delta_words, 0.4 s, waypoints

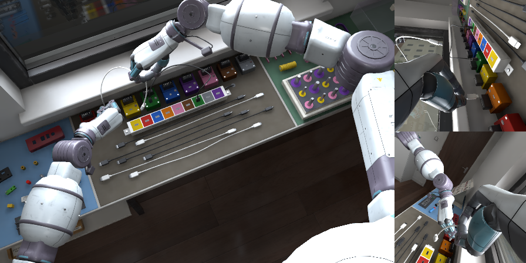R -162 1003 564, -29 94 -15, -85 -33 -41, 0, tips 24 49 134, 28 65 136, 9 56 79. L -314 1175 547, -29 61 74, -88 14 -45, 0, tips 21 -49 154, 24 -69 156, 9 -55 82. Base. Camera 1299, 0 93 37, 100 0 0

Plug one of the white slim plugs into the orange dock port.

R left 22 down 6 near 1 tipleft 1t502511493i503489493m500500500 L left 2 down 32 away 4 tipaway 0 open 1t500492497i501509497m500500500 B500500500
